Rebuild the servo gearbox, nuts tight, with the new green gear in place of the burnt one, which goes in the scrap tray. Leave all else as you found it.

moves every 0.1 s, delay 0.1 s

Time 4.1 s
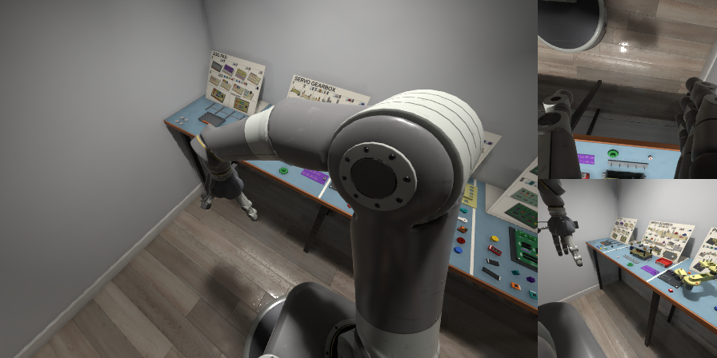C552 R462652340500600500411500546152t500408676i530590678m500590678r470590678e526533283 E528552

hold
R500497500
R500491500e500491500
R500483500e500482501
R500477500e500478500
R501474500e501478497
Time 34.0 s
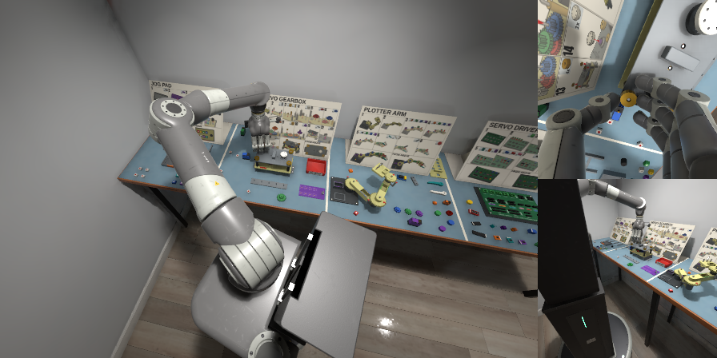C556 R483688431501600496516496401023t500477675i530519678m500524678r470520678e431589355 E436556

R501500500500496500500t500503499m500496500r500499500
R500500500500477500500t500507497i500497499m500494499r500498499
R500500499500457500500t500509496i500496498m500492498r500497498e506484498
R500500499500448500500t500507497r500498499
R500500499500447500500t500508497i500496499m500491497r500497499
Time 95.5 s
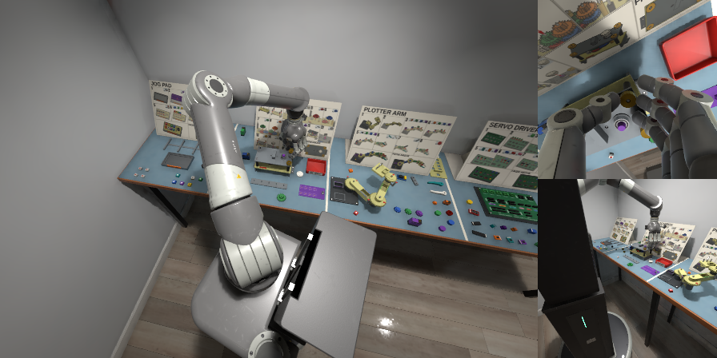C556 R522688423502600497575496434022t500477676i530522678m500523678r470518678e456577364 E436556

Ri500496500
Rt500503499i500500499m500496499
Rt500509497i500498499m500493498r500497499
Rt500514495i500496498m500491498r500494498
hold
Ri500496499m500490498
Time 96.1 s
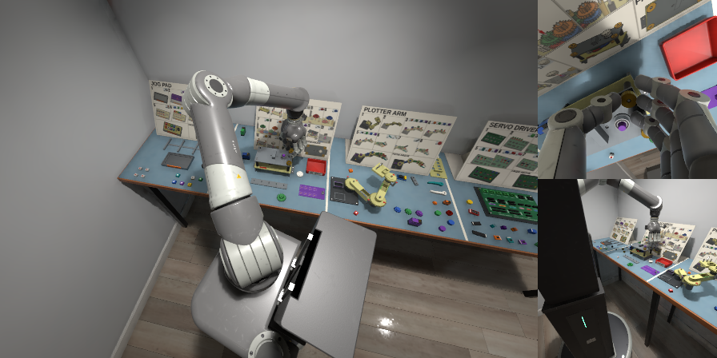C556 R522688423502600498575497434020t500480675i530517677m500523678r470515677e456577364 E436556

Rm500489497
Rr500498500
Ri500499500m500488497
hold
R501500499500491500500
R500500499500469500500
R500500498500451500500e513481494
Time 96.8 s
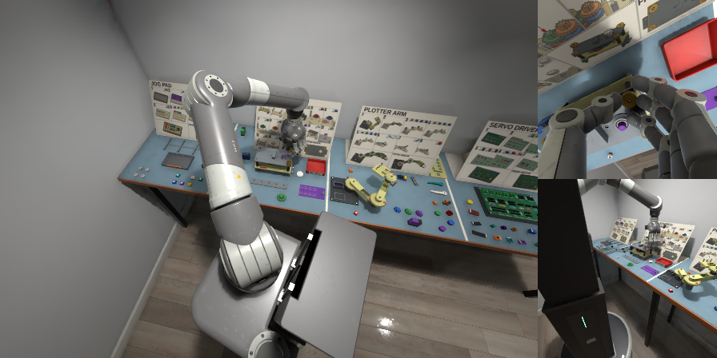C556 R522688423503600498579497438019t500481675i530513676m500524679r470510676e457576363 E436556

R501500498500445500500
R501500498500444500500
R502500498500444500500
R502500499500444500500
R502500499500445500500
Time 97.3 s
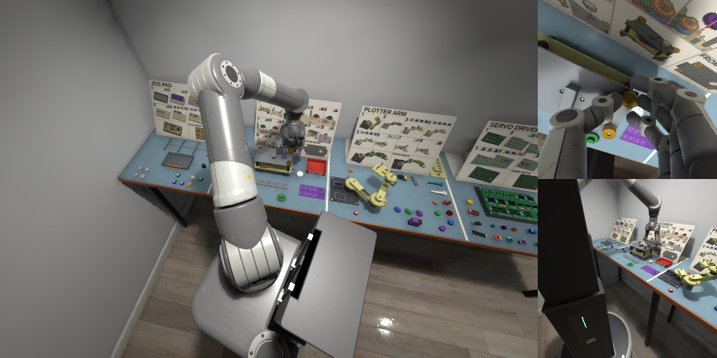C556 R522688423503600501594497534019t500481675i530513676m500523679r470510676e466564360 E436556

R502500500500445500500
R503500500500444501500
R503500501500444501500
R502500501501444500500
R502500502501453500500t500506498m500493498
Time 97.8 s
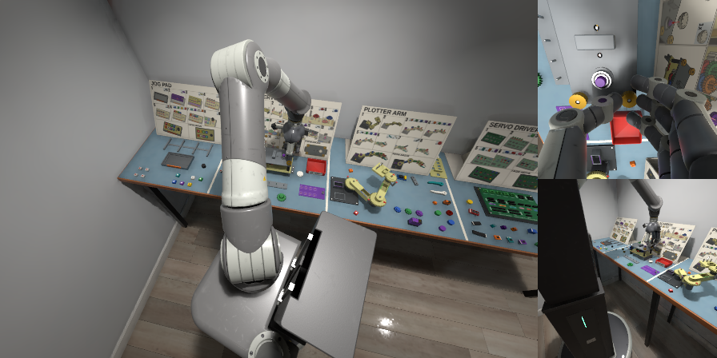C556 R522688422500600503515497599019t500481675i530513676m500523679r470510676e482556356 E436556

R501500502500475500500t500501500m500499500
R500500502500493500500t500499500i500501500m500501500r500501500
R500500502t500498500i500503500m500503500r500503500
Rt500497499i500505500m500504500r500505500
Rt500496500i500507501m500505500r500509501
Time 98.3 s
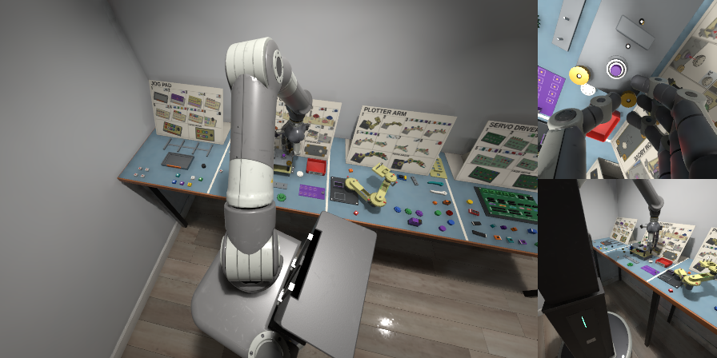C556 R523688422499600503471497596023t500478675i530514676m500524679r470511676e488554354 E436556

Rt500494500i500508501m500500499r500511501
Rt500494501i500507502r500510502
Rt500497500
Ri500503501
R500500500500509500500t500501500r500502500
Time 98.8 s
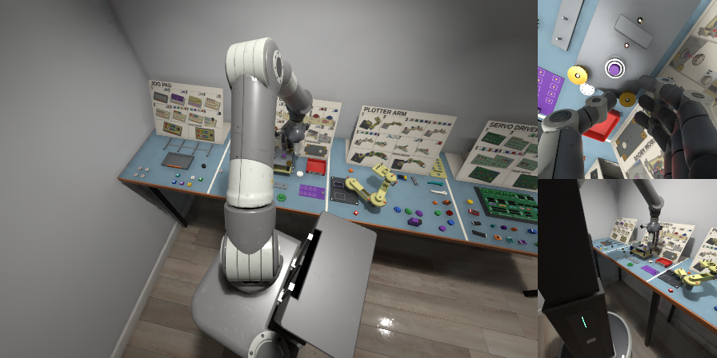C556 R523688423499600503472496596031t500472676i530523678m500526678r470523678e488554355 E436556

R500500501500531500500r500501500e482505505
R499500502500549500500
R498500501500555500500
R500500500500555500500
R501500500500555500500
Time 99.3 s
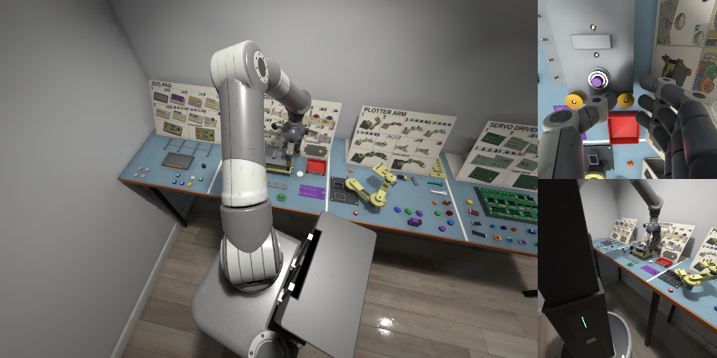C556 R523688423501600503535497594030t500473675i530525678m500526678r470525678e479557357 E436556

R500500500500555500500
R499501500500556500500
R500500500500555500500
R500500500500555500500
R500500500500555500500e476525507
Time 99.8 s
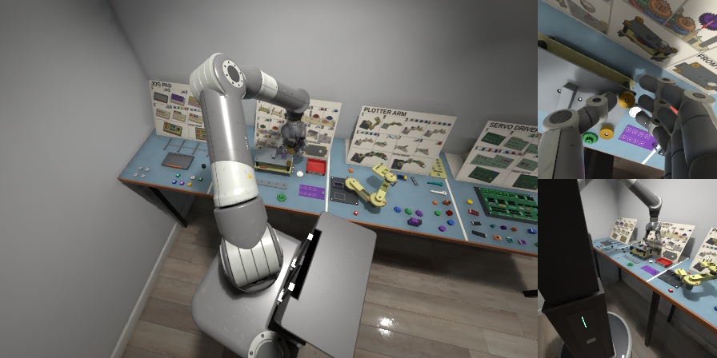C556 R523688423503600501599497514030t500473675i530525678m500526678r470525678e465566361 E436556

R499500501500555500500
R498500501499546500500t500504500i500496500m500495500r500496500
R499500500499525500500
R500501500t500504500i500496500m500495500r500496500
Rt500504500i500495500m500501500r500496500
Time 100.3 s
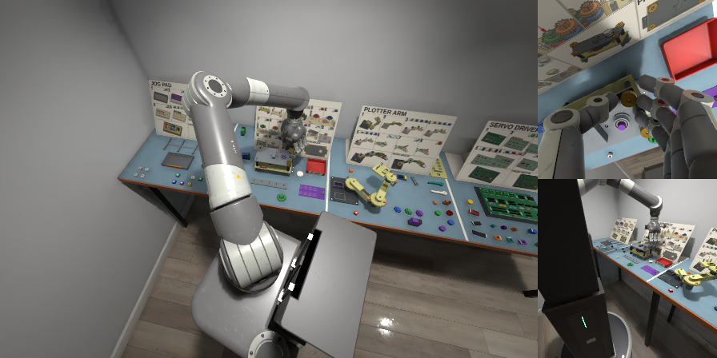C556 R522688423502600497575497434025t500475675i530522678m500524678r470522678e455577364 E436556

Rt500504500r500496500
Rt500504500i500496500r500496500
Rt500502499i500500499m500496499r500500499
Rt500506498i500498499m500492498r500498499
Rt500510495i500496498m500490497r500496498
Rt500511496
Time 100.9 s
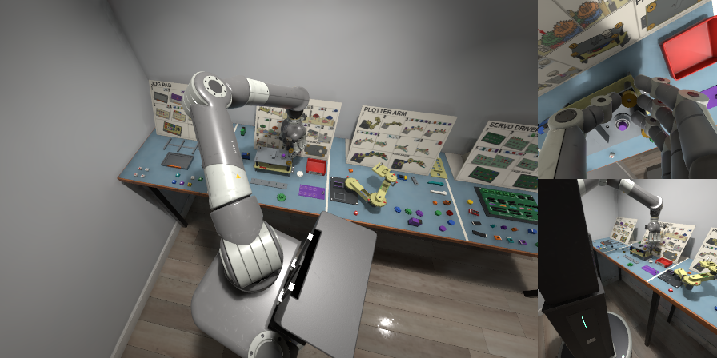C556 R522688423502600497575497434021t500479675i530517677m500524678r470518677e455577364 E436556

R500500500500491500500t500511496i500496499m500490498r500496499
R500500499500469500500
R500499498501451500500t500509497m500489497
R501499498501445500500t500509497i500499500r500499500
R501500498500445500500i500499500m500488497r500499500
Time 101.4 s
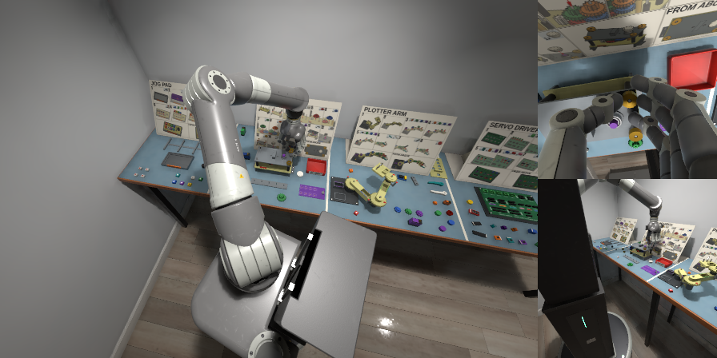C556 R522688423503600499596497471019t500482674i530513676m500524679r470513676e459572362 E436556

R501500499500445500500t500510496m500489497
R502500499500444500500i500499500r500499500
R502500499500444500500
R502500500500445500500
R502500501500445500500m500489497
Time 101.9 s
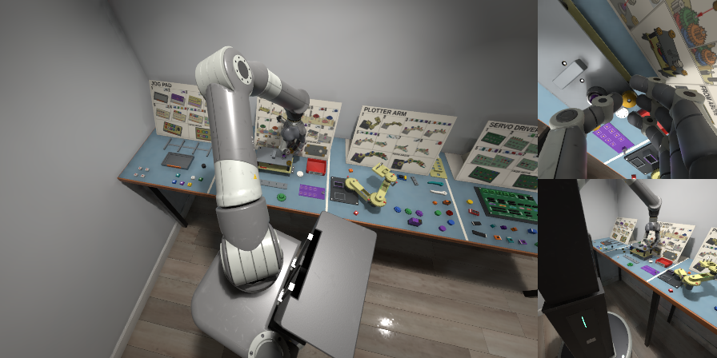C556 R522688423502600502571497570018t500481675i530512676m500523679r470512676e472560358 E436556

R502500501501444500500
R502500501501444500500t500511496
R502500502500453500500t500507498m500493498
R501500502500475500500t500501500m500499500
Rt500499500i500501500m500501500r500501500
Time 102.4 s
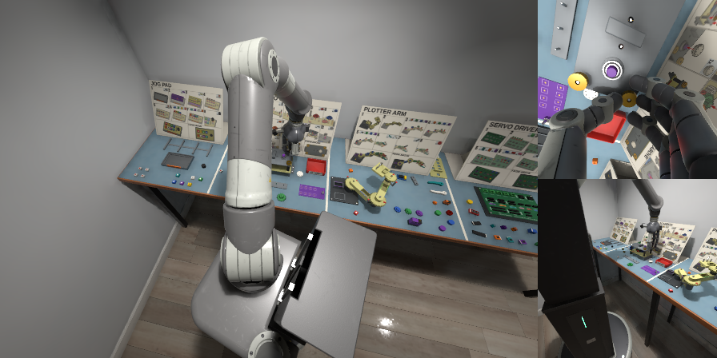C556 R523688422500600503478497597018t500481675i530511676m500523679r470512676e487554355 E436556

Rt500498500i500503500m500503500r500503500
Rt500497499i500505500m500504499r500505500
Rt500495500i500509501m500504500r500509501
Rt500494500i500509502m500501500r500509502
Rt500494501i500508502m500499500r500508502
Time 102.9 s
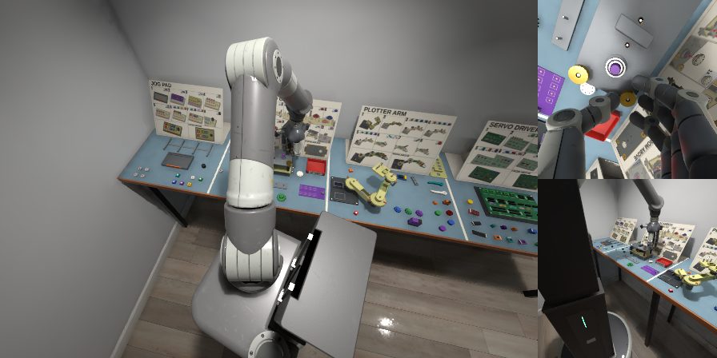C556 R523688423499600504472496596027t500477675i530516676m500527678r470516676e488554354 E436556

Rt500498500i500505501r500505501
Ri500503501
Ri500502500r500502500
hold
Ri500501500
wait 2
R500500501500524500500e486505505
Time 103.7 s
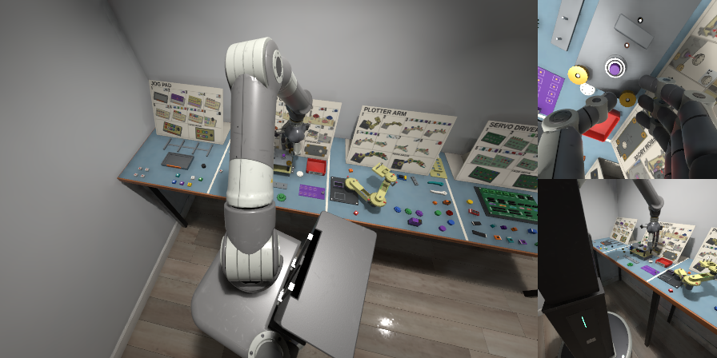C556 R523688423499600504472496596030t500473675i530525678m500526679r470525678e488554354 E436556

R499500502500548500500
R498500502500555500500
R500500500500555500500
R501500500500555500500
R500500500500555500500
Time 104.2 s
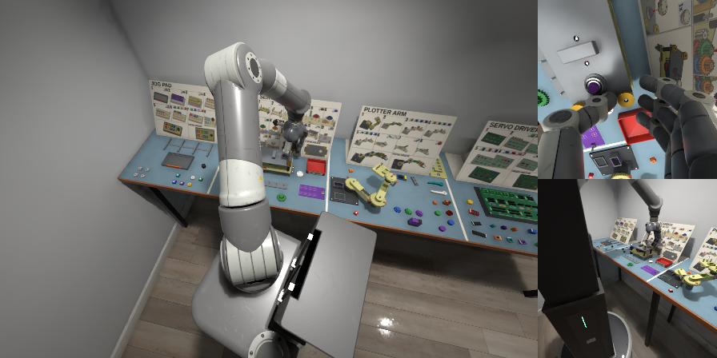C556 R523688423502600503557496582030t500473675i530525678m500526679r470525678e476558357 E436556

R499500500500555500500
R500500500500556500500
R500500500500556500500
R500500500500555500500e476525508
R499501500500555500500
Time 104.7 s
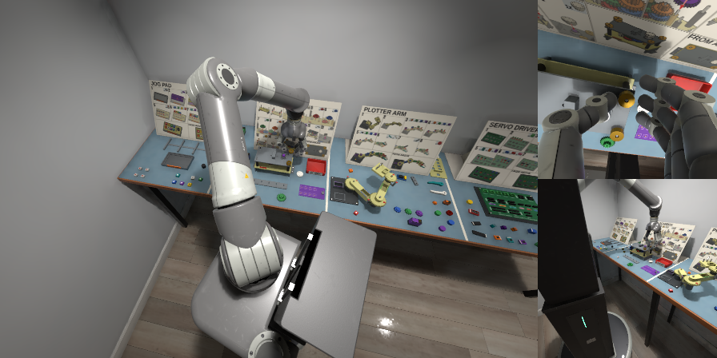C556 R523688423503600500599497488030t500473675i530525678m500526679r470525678e463568361 E436556

R498501501500551500500t500503500i500496500m500495499r500497500
R499500501500531500500t500504500m500494499r500496500
R500500501500510500500i500495500
Rt500504500i500495500m500499500r500496500
Rt500504500i500495500m500501500r500496500
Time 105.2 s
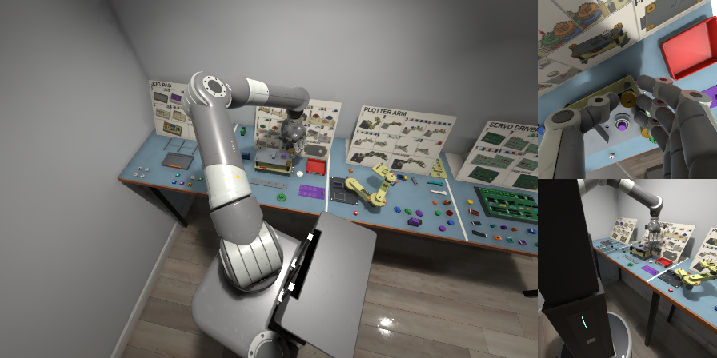C556 R522688424502600498575497434024t500476675i530521678m500523678r470522678e455577364 E436556

R499500500500500500500r500496501
Rt500501500i500501500m500499499r500500501
Rt500501499i500500499m500496499r500500499
Rt500505498i500498499m500494499r500499499
Rt500507497i500496498m500493498r500497498
R500500500500496500500i500496499
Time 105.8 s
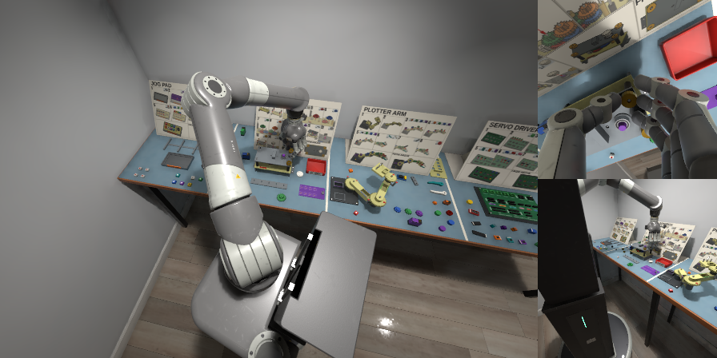C556 R522688423502600498575497434020t500480675i530517677m500524678r470518677e455577364 E436556

R500500499500476500500t500506498r500497499
R500499499500455500500m500493498
R500499498500446500500
R501500498500444500500
R501500499500444500500t500506498
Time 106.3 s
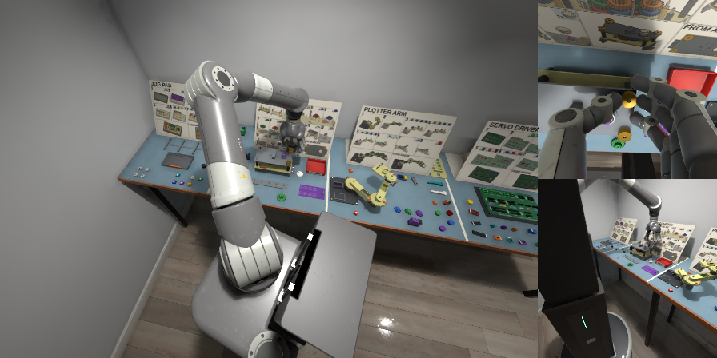C556 R522688423503600500600497496019t500481674i530513676m500523678r470515676e461570362 E436556

R501499499500445500500
R501499499500445500500i500499500
R502500499500444500500
R502500500500444500500
R502500500500445500500
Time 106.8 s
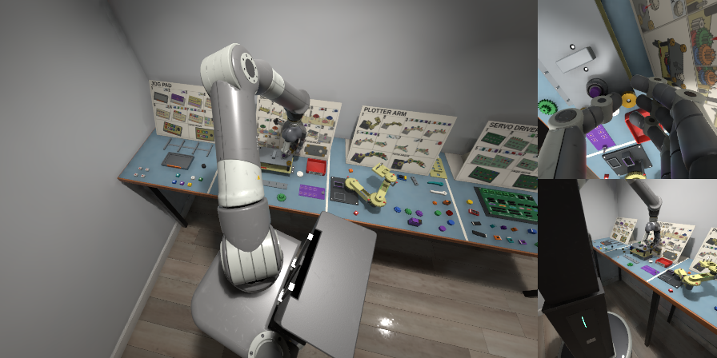C556 R522688422502600503551497586019t500480675i530513676m500523678r470515676e474559358 E436556

R502500501500445501500t500507498
R502500501500448501500t500505498m500495499e524494495
R501500501501468500500t500502500m500498500
Rt500499500i500501500m500501500r500501500
R500500501500499500500t500498500i500503500m500502500r500502500
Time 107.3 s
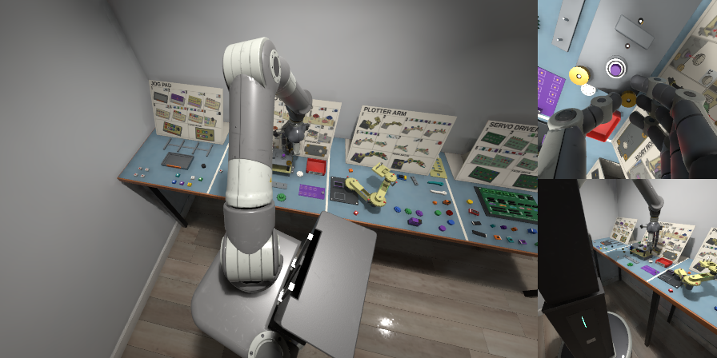C556 R523688422499600504471496596020t500480675i530512676m500523678r470515676e487554355 E436556

Rt500497499i500504500m500504499r500504500
Rt500497500i500504500m500504500r500505500
Rt500497500i500503500m500501500
R500500500t500498500m500499500r500502500
R500500500500504500500i500506501r500503501
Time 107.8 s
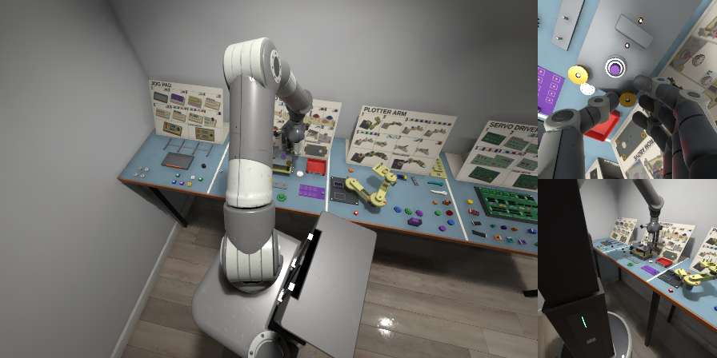C556 R523688423499600503471496596027t500476675i530517676m500526678r470520676e487554355 E436556

R500500501500524500500t500498500i500507501m500499500r500504501
R499500501500545500500i500506501
R498500501500554500500t500498501i500504501r500503501
R500500500500556500500r500502501
R501500500500556500500
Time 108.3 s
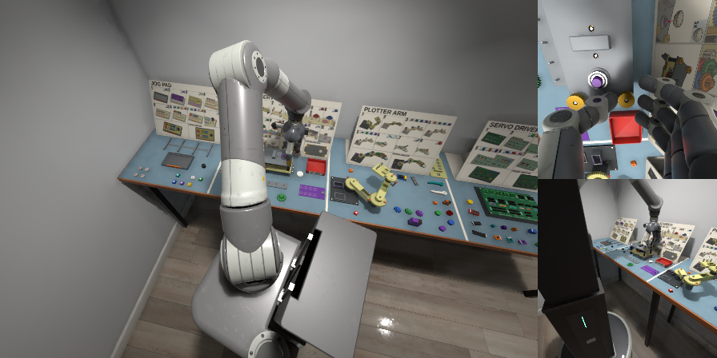C556 R523688423501600503539496592029t500473675i530524677m500525678r470524677e479557357 E436556

R500500500500555500500
R499500500500555500500
R500500500500556500500
R500500500500556500500
R500500501500555500500t500504500i500497500m500496500r500496500
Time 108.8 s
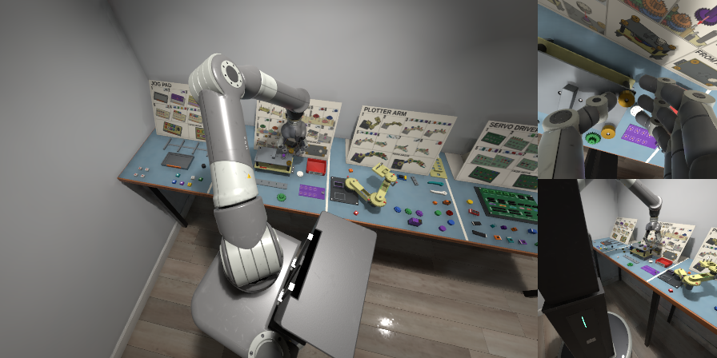C556 R523688423503600500600497509029t500473676i530524678m500525678r470525678e465565360 E436556

R499501501500555500500t500505500i500496500r500495500e477526508
R499501501500551500500m500496500r500495500
R498500501500531500500t500505500i500496500m500495500r500495500
R499500500500510500500t500505500i500496500m500499500r500496500
Rt500501500i500500501r500499500
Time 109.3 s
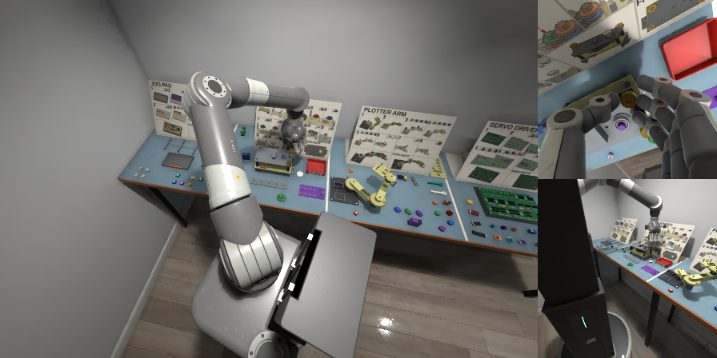C556 R522688423502600498575497434022t500478676i530520678m500523679r470519678e455577364 E436556

Rt500502499i500501500m500497499
R500500500500496500500t500505498i500499499m500495498r500498499
R500500499500476500500t500508496i500497498m500493497r500496498
R499500499500455500500t500507497m500493498
R500500498500446500500t500508497i500497499m500492498r500497499
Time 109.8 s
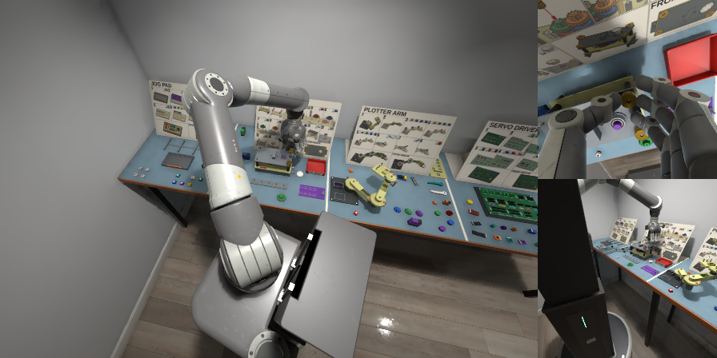C556 R522688423503600499589497455020t500480675i530518677m500523678r470516677e457575363 E436556

R500500498500444500500t500507498
R501500498500444500500
R501500499500445500500
R502500499500445500500
R502500499500444500500
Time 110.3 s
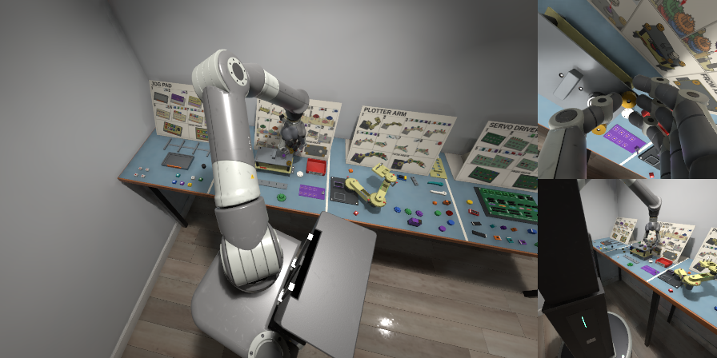C556 R522688423503600502582497557019t500480675i530516676m500523678r470513676e468563359 E436556

R502500499500444500500
R502500500500445500500
R502500501500445500500
R502500501500449500500t500506498m500494498
R502500501500469501500t500502499m500498499
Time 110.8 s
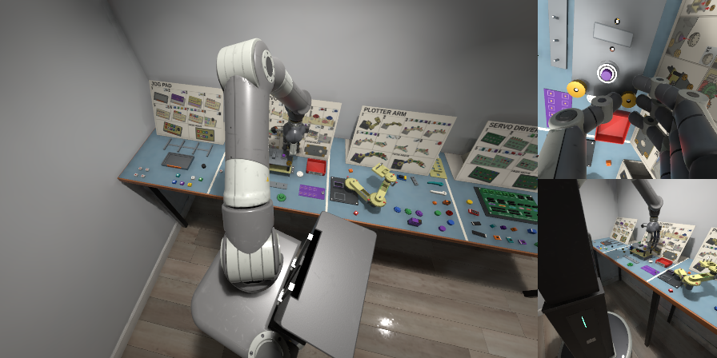C556 R523688422500600503490497599019t500480675i530516676m500523678r470513676e484555356 E436556

R501500501500489501500t500499500i500501500m500501500r500501500
Rt500498500i500503500m500502500r500503500
Rt500497500i500504500m500504500r500504500
Rt500496500i500505500m500505500r500505500
Ri500503500m500502500
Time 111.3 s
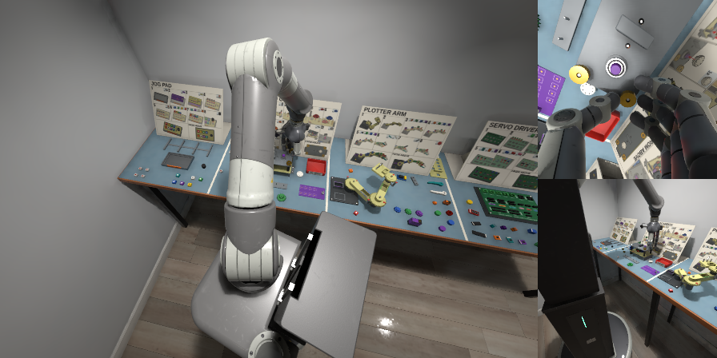C556 R523688423499600503471497596025t500477675i530518676m500526678r470516676e488554355 E436556

Rm500499500
R500500500500505500500t500498500i500502501r500505501e493502501
R500500501500524500500i500503501r500505501
R498500502500545500500i500504502r500505502
R499500502500554499500t500499500i500503501r500503501
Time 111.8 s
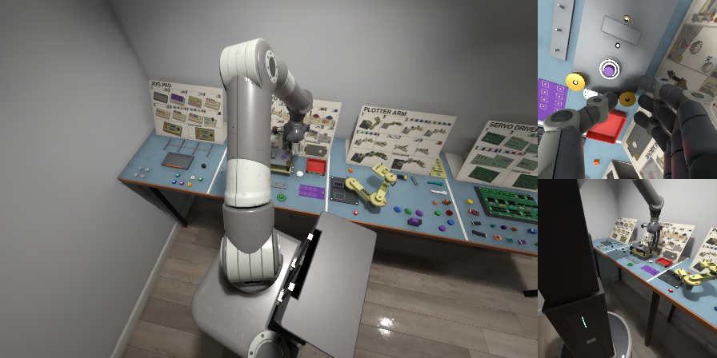C556 R523688423499600503497497600029t500474675i530522677m500526678r470522677e485555355 E436556

R500500500500556499500
R500500500500556500500i500501500r500501500
R500500500500555500500
R500500500500555500500
R499500500500555500500
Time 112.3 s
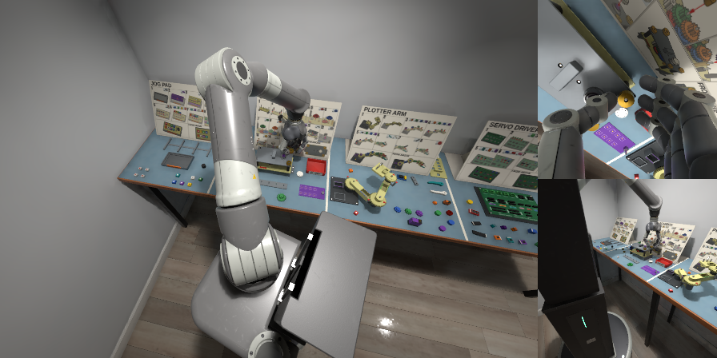C556 R523688423503600502586497550029t500473676i530525678m500526678r470525678e470562359 E436556

R500500500500555500500
R500501500500555500500
R499501500500555500500
R499500501500551499500t500503500i500496500m500495500r500496500e480525507
R499500501500532500500t500504500r500495500
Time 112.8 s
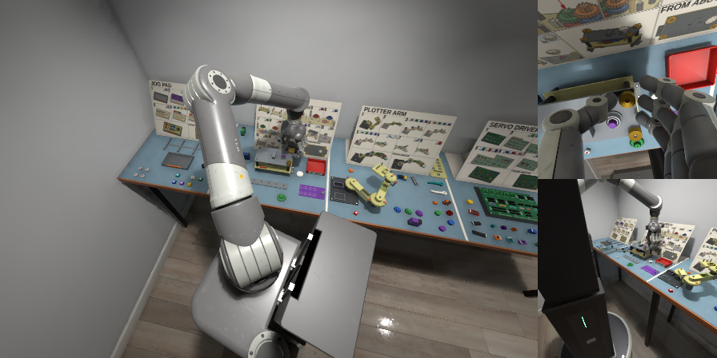C556 R523688423503600498586497449029t500473676i530525678m500525678r470525678e458573362 E436556

R499500501500511500500i500495500m500494500
Rt500504500i500495500m500499499r500495500
Rt500504500i500495500r500496500
Rt500504500m500500499
Rt500501500i500501500m500497500r500500499
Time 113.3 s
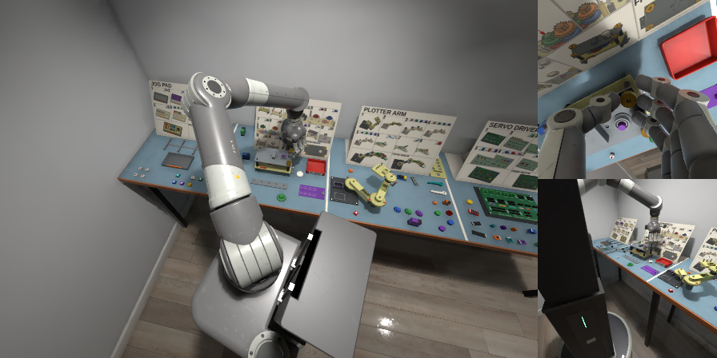C556 R522688423503600498575497434022t500478675i530518678m500524678r470518678e455578364 E436556

Rt500503499i500500499m500494499r500499499
Rt500506497i500498499m500492498r500497499
Rt500507497i500497499
R500500500500496500500t500508497i500496499m500492498r500497499
R500500499500476500500t500507498
R500500498500455500500m500491498
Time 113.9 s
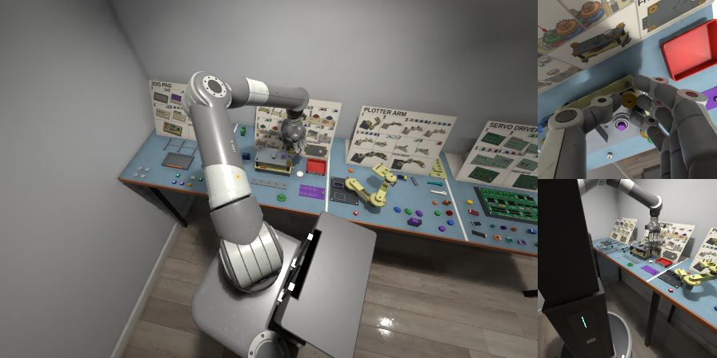C556 R522688423503600498580496440020t500480675i530515677m500523679r470514677e455577364 E436556

R500500498500446500500r500499500
R500500498500444500500
R501500499500444500500
R501500499500445500500
R501500499500445500500
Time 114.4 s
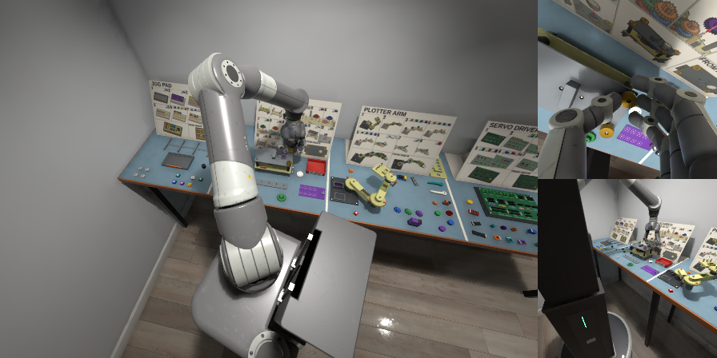C556 R522688423503600501592496538019t500480675i530514676m500523679r470513676e465565360 E436556

R502500499500445500500
R502501499500444500500
R502501500500444500500e526490495
R502500501500445501500
R502500501500449500500t500506498m500493498
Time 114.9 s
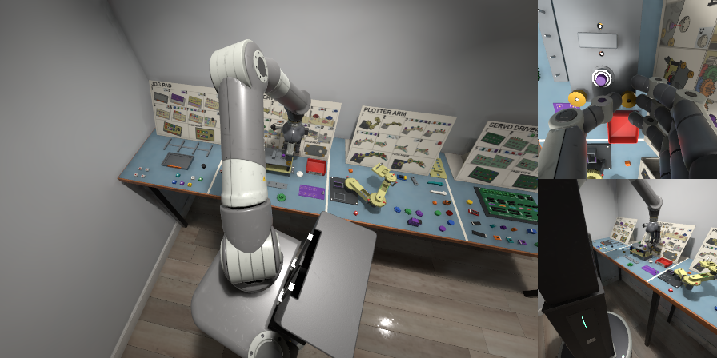C556 R523688422501600503510496599019t500480675i530513676m500523679r470513676e480556356 E436556

R501501501500468500500t500502499m500498499
Rt500499500i500501500m500501500r500501500
Rt500498500i500503500m500502500r500503500
Rt500497500i500504500m500504500r500504500
Rt500496500i500505500m500505500r500505500
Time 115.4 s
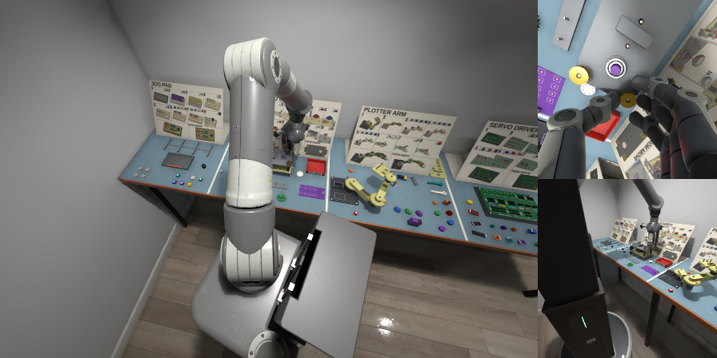C556 R523688422499600503471497596023t500478675i530515676m500524679r470515676e487554355 E436556

Rt500495500i500508501m500502500r500508501
R500500500500500500500t500495500i500507501m500499499r500507501
Rt500498500i500506501r500506501
hold
Ri500502501r500502501
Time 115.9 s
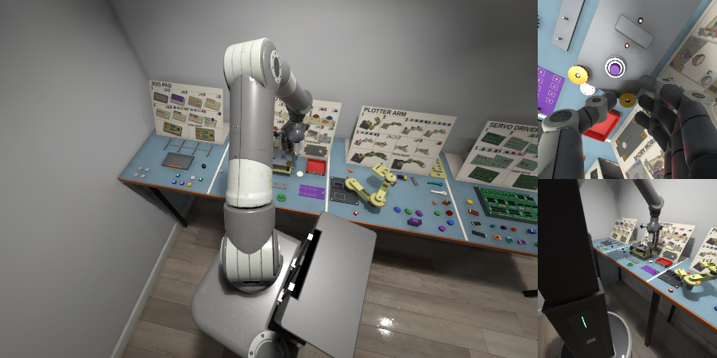C556 R523688423499600503472497596030t500472676i530524677m500526678r470524677e487554355 E436556

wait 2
R500500501500524500500
R500500502500548500500
R498500501500555500500
R499500500500555500500
R501500500500556500500
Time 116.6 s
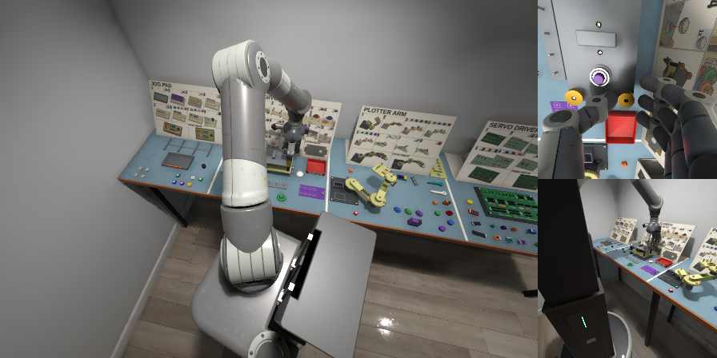C556 R523688423501600503528497596030t500473676i530525678m500526678r470525678e480557357 E436556

R500500500500556500500
R500500500500555500500e471520507
R500500500500555500500
R500500500500555500500
R500500500499555500500
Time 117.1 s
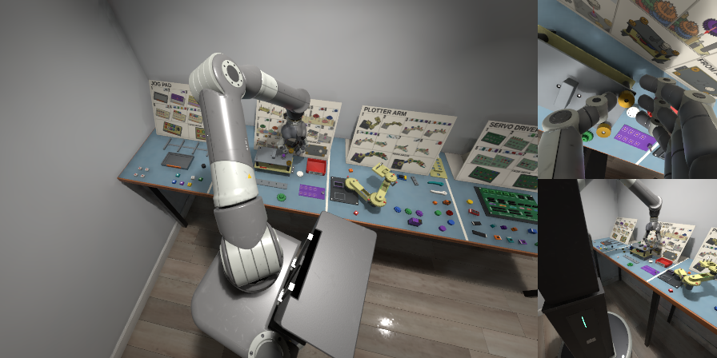C556 R523688423503600501598497520030t500473676i530525678m500526678r470525678e464566360 E436556

R499501501499555500500
R498501501500552499500t500503500i500496500m500496500r500496500
R499500501500531499500t500504500i500495500m500495500r500495500
R499500500500510500500t500504500i500495500r500495500
Rt500504500i500495500m500501500r500495500
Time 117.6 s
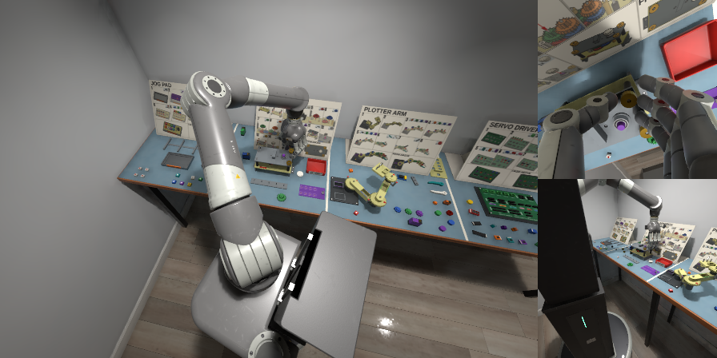C556 R522688423503600498576496435026t500474676i530523678m500524678r470522678e455577363 E436556

R500500500t500504501i500495500m500501500r500496500
Rt500504501
Rt500501500i500499500m500498500r500499500
Rt500503498i500499499m500495499r500498499
Rt500506496i500498498m500493498r500497498
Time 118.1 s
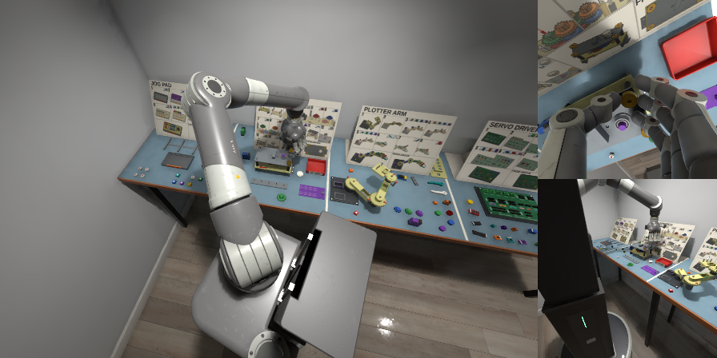C556 R522688423503600498575497434022t500479676i530516678m500524678r470517678e455577364 E436556

Rt500508496i500497498r500496498
R500500500500496500500t500508497i500497499m500493498r500496499
R500500499500476500500
R500499498500455500500
R500499498500446500500
R501500499500444500500
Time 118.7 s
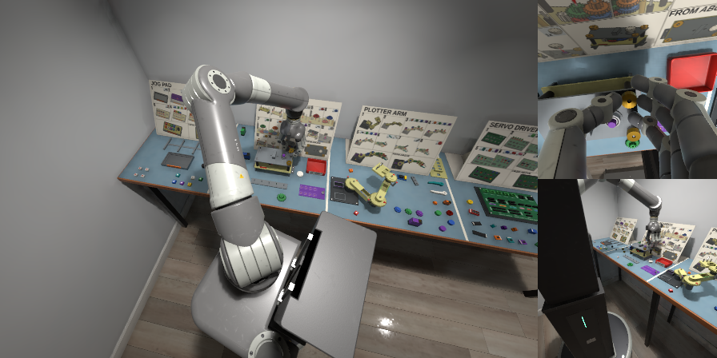C556 R522688423503600499597496475020t500480675i530513676m500524678r470512676e458573362 E436556

R501500499500445500500
R501499499500445500500
R502499499500444500500m500493498
R502500499500444501500t500507498e525484494
R502500500500445501500
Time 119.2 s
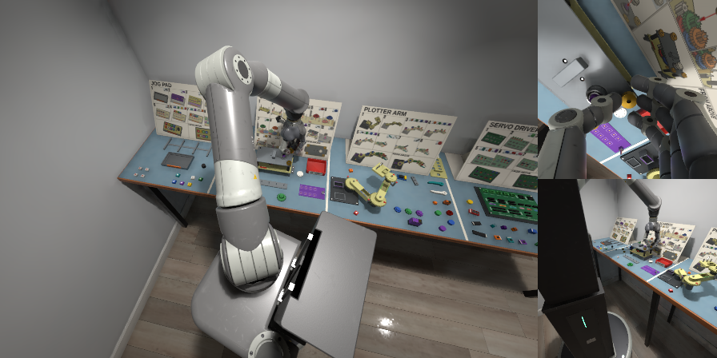C556 R522688423503600502568497573020t500480675i530513676m500523678r470512676e471561358 E436556

R502500500500445500500
R502500501501444500500
R502500501500448500500t500506498m500495499
R501499501500469500500t500502499m500498499
R500500502500490501500t500499500i500501500m500501500r500501500
